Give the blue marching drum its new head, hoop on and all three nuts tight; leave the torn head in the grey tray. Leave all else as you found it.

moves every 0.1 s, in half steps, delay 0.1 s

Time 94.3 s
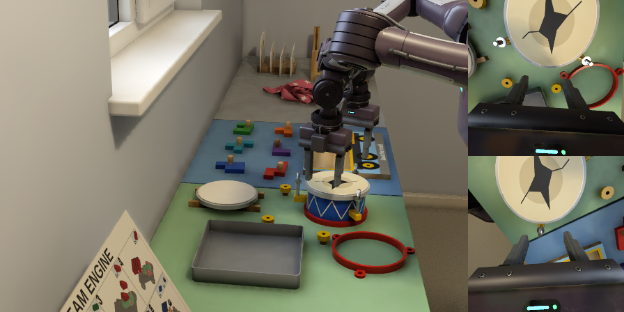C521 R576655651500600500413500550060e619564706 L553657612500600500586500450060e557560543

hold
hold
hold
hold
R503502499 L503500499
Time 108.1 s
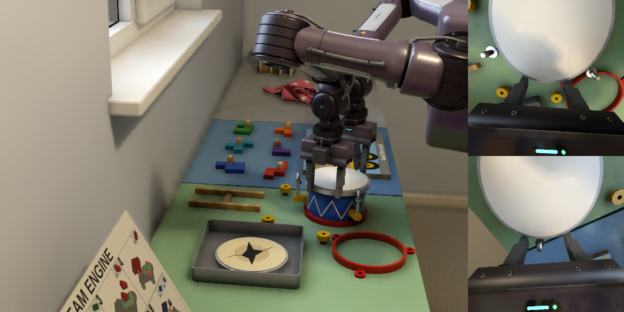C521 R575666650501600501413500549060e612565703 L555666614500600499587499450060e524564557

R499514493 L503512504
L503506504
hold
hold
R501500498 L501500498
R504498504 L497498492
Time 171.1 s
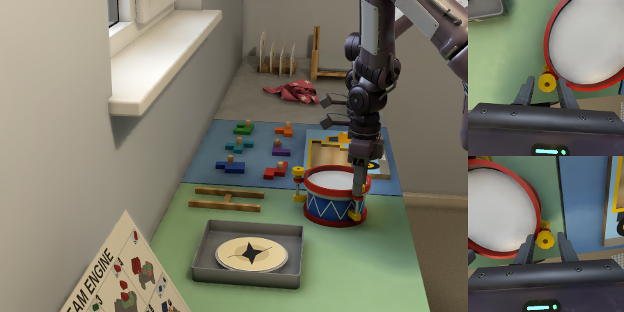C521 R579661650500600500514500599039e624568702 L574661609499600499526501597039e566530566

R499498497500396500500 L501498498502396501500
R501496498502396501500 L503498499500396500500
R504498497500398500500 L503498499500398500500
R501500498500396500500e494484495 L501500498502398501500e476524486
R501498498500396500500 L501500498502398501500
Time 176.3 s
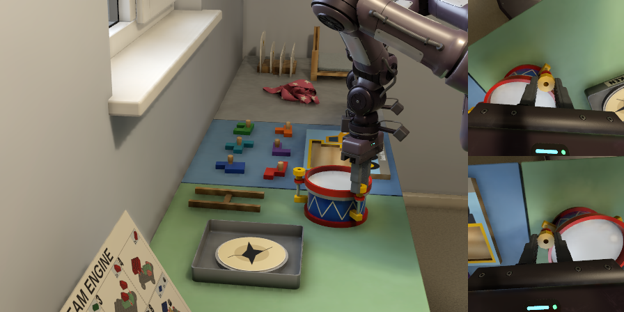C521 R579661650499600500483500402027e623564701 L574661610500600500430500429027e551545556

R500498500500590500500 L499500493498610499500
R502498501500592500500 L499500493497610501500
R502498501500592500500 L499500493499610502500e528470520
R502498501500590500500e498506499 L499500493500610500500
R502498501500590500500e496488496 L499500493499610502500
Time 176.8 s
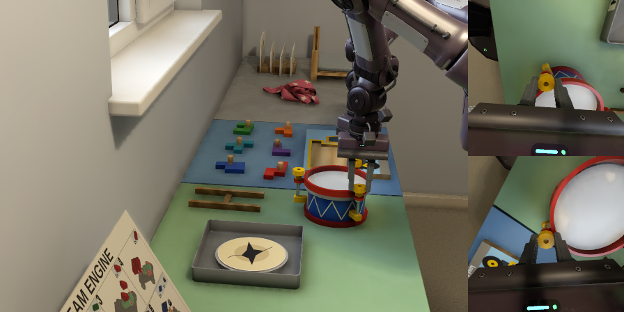C521 R579662650500600500414500449027e624567702 L574661610500600500403500525027e557537561

R502498501500590500500 L501500494499610502500
R502498501500590500500e502502501 L499500493499610502500e513492509
R502498501500590500500 L498500495499610502500e504498504
R502498501500590500500e500496500 L498500495499610502500e501502503
R500498500500592500500e500490500 L500500496499610502500
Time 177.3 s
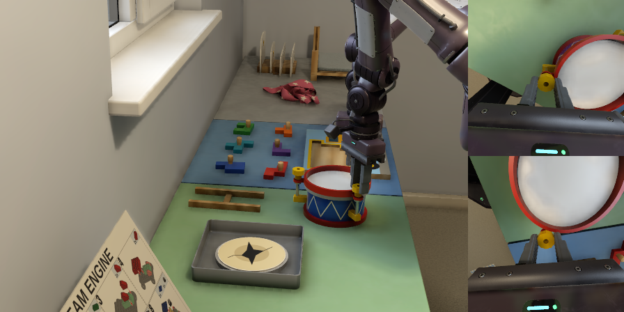C521 R579662650500600500405500530027e623566701 L574661610500600500473500596027e562532564

R500498500500586500500 L502500496499602502500
R500498500500556500500 L502500496500564500500
L504500497500524500500
hold
hold
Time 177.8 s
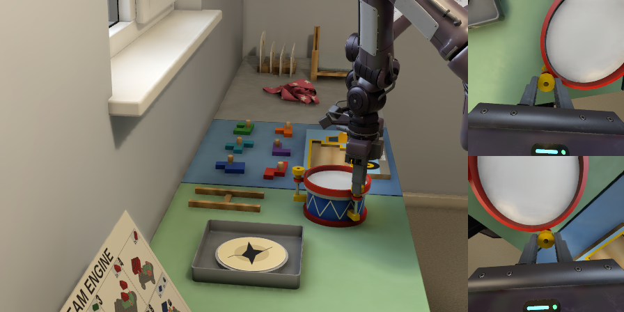C521 R579662650501600500435501576027e624566702 L574661610500600500542500591027e566529566

R496498498502506501519 L504500497500498500519
hold
hold
hold
hold
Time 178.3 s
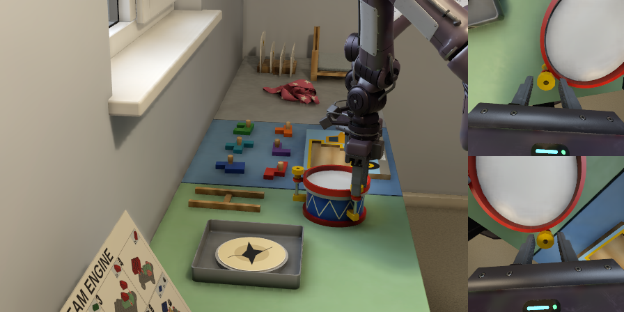C521 R579662650501600500436500577045e623566701 L574661609500600500542500591046e566529566

hold
R503496499 L501498498500492500500
R501482498e501478498 L501498498500454500500
R499468497500492500500e501460494 L501498498502414501500
R493466496500458500500e496460489 L502500496502396501500
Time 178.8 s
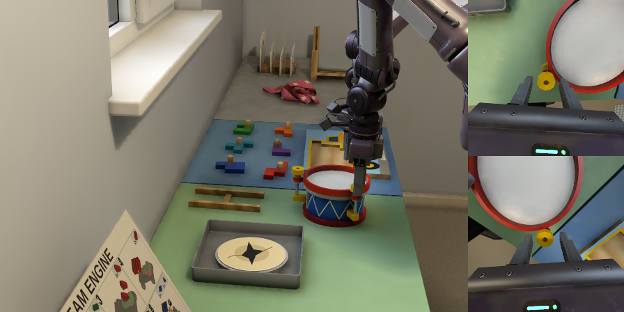C521 R579659650500600500436500577046e623564701 L574661610500600500519500598046e565530565

R487470496500424500500e495470491 L502500496500394500500
R481480497500408500500e488478488 L501498498500392500500
R474488498500404500500e483482485 L501498498500392500500
R470492498500404500500e479484483 L501500498500394500500
R470496497500402500500e479486483 L501500498500392500500
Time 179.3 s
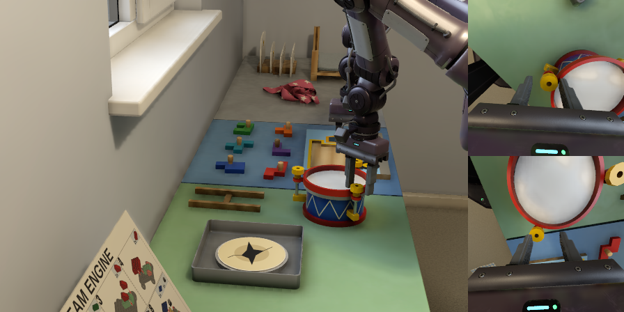C521 R573653650500600500401500513046e622556698 L574661609500600499427501568046e557537560

R470498497500402500500 L502498496500392500500
R470500497500404500500 L502498496499392502500
R470502497500404500500 L501500498499392502500
R470504498502404501500 L503500499500394500500e482528487
R472506497499404502500 L501498498502394501500
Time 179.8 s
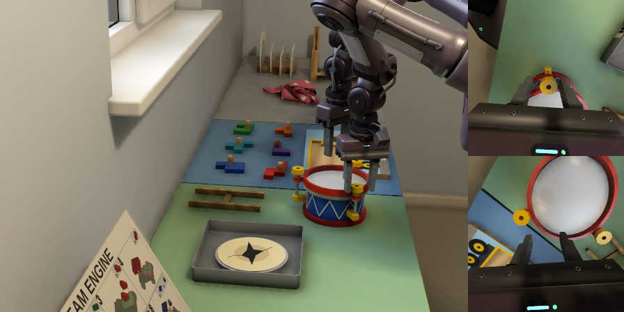C521 R565654650500600500429500429046e616552694 L574661609501600499404500473046e550546556

R473508496499404502500 L501498498502392501500
R472506493500404500500 L503500499500392500500
R472502489500404500500 L503500499500392500500e488526492
R473500487500404500500 L501500498500392500500
R476496481499402502500 L502500496500392500500
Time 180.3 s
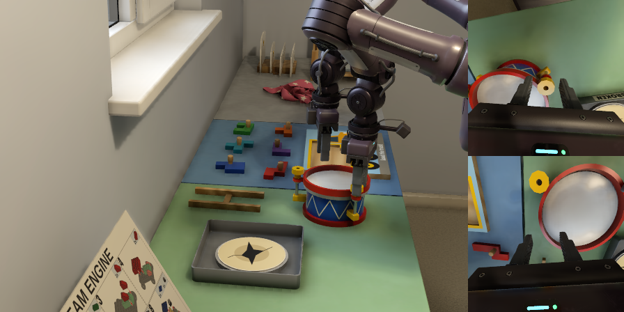C521 R557656648500600500513500401046e610549687 L574661609501600500473500404046e546553552

R477492480499402502500 L501498498500394500500
R479490479500404500500e479500479 L501498498500394500500e494524495
R480492477500404500500e479502479 L503500499499392502500
R479492479500404500500e480494472 L503500499500392500500
R479492479499404502500e481498475 L501500498500392500500e496520496
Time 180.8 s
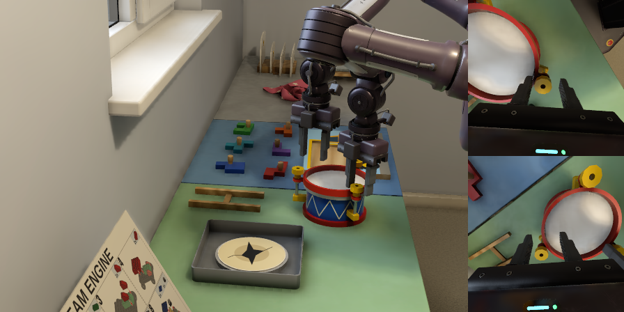C521 R550654643500600499587499450046e605547680 L574661609500600500567500426046e544560550

R480494477500404500500e480496472 L501498498500392500500e503500499
R479494479500404500500 L503498499500392500500
R479494479500404500500 L503498499500392500500e501502503
R478494478499404502500 L501500498500392500500e500494500
R481496480499410502500 L501498498500400500500
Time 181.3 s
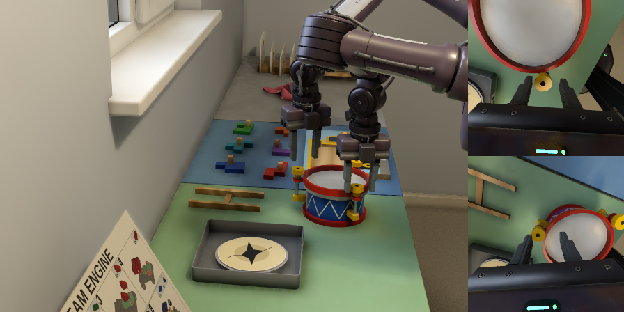C521 R544653637501600499593500538046e600543671 L574661609500600500598500519046e543563550

R490498488502444501500 L503498499500438500500
L503498499500478500500
R502498501500498500500
L502500501
hold
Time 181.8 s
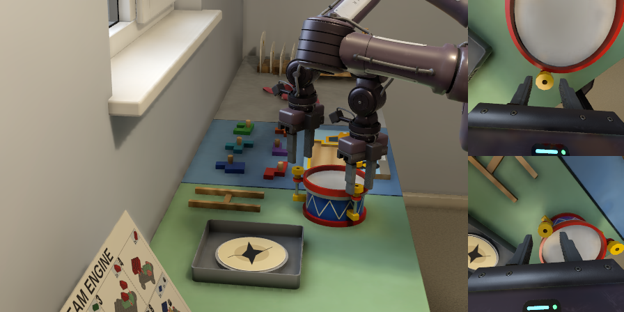C521 R542652635501600500575500567046e598541666 L574661609500600500584500555046e543564549

hold
hold
R498510499500504500500
R498522499500508500500
R498528499500508500500
R500528500500508500500
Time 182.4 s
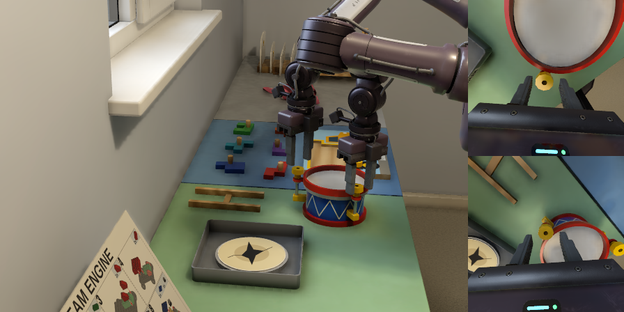C521 R541655635501600500577500564046e597543666 L574661609500600500584500554046e543564549

R503524499
R503518499
R503510499
hold
hold
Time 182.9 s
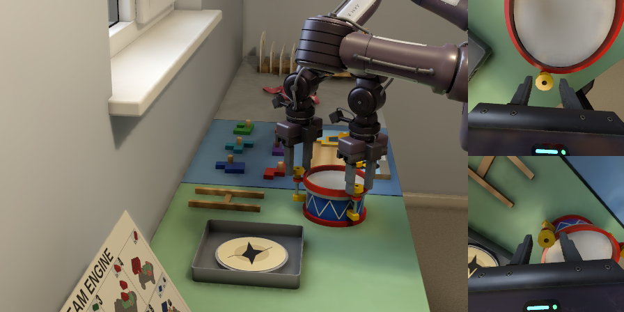C521 R541661635501600500579500562046e595546665 L574661609500600500584500554046e543564549

hold
hold
hold
R502498501
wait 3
R503498499500500500460 L501498498500500500460
R503498499500500500460 L501498498500500500460
R503498499500500500460 L503500499500500500460
R502498501499500502461 L503500499
hold
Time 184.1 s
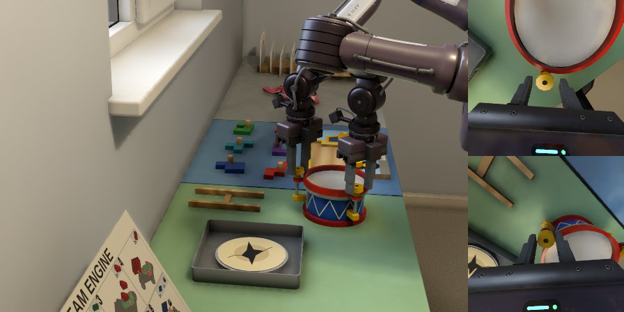C521 R541661636501600500579500562028e595546666 L574661609500600500584500554046e543564549

L503498499500500500462
hold
hold
R501500498500526500500 L503498499500526500500
R501500498500568500500 L503498499500568500500e504480504
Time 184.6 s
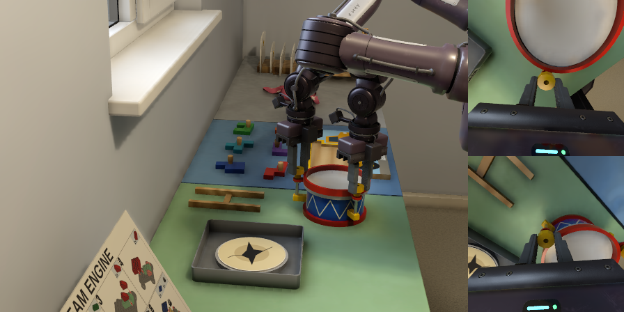C521 R541661636500600499580500560028e596546666 L574661609500600500585500552028e543564549

R502500501502598501500 L503498499500598500500
R502500501500608500500 L503498499500608500500
R500500500500608500500 L503498499500608500500e506474505
R500500500500608500500 L503498499500608500500
R499500502500610500500 L504498497500610500500e511468510
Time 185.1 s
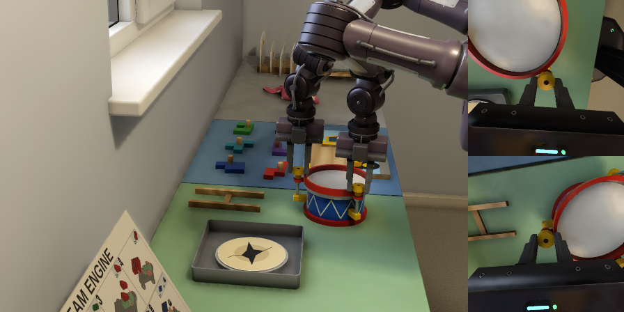C521 R541661635500600499596500472028e596553671 L574661610500600500593500464028e544558551

R499500502502610501500 L504498497500610500500
R499500502502610501500 L506498496500610500500
R499500502502610501500 L506498496500610500500e514470512
R498500504501610503500 L507498495500610500500
R496500503501608503500e499528506 L507498495500610500500
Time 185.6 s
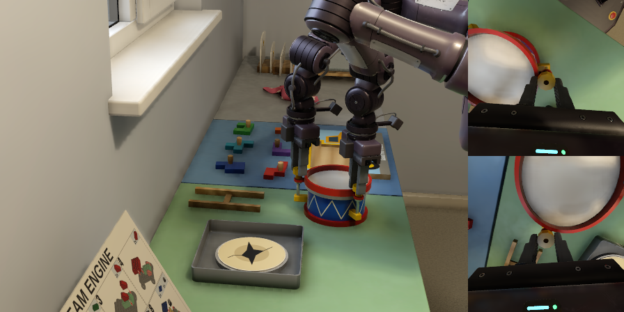C521 R542661635501600500526499403028e596562676 L573661610500600501517500402028e548550554

R496500503502608501500e498508499 L507498495500612500500
R496500504502610501500 L507498495498612499500
R496500503502610501500e496502496 L508498493498610499500e521470517
R496500504502610501500e495498493 L508500493498610499500e522468518
R496498503504610502500e495496491 L508500493498610499500e524472519
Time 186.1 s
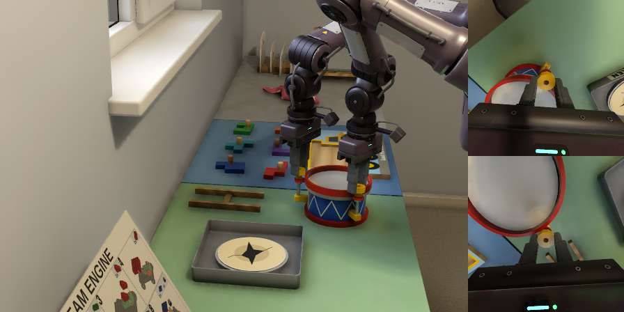C521 R542661635500600499431499428027e597565677 L573661610500600501424500435028e552542557

R496498503503610499500e496504494 L508500493496608498500e524474519
R496498504503608499500e495500493 L505498494496608500500e528474520
R498498504503608499500e495498493 L505500494497610501500e530474521
R498498504503610499500e495500493 L505500494498610499500e530476521
R499500502500610500500e496502494 L504498496497610501500e521484517
